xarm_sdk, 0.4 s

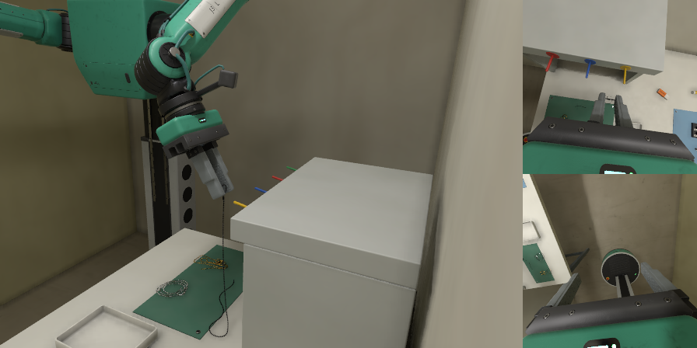R 575 56 451, 0 0 -100, 0 -100 0, 110. L 578 684 260, 0 51 -86, 100 -1 0, 17. Camera 1050 976 464, -86 -40 -31, -43 90 3
right.set_servo_cartesian([575.3, 55.6, 451.0, 180.0, 0.1, -0.1])
right.set_gripper_position(850)
left.set_servo_cartesian([577.9, 684.2, 259.5, -180.0, -30.6, 89.5])
left.set_gripper_position(133)

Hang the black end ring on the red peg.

right.set_servo_cartesian([574.0, 56.3, 451.3, 180.0, 0.0, -0.1])
left.set_servo_cartesian([487.8, 687.1, 259.8, -179.7, -30.0, 90.0])
left.set_gripper_position(99)
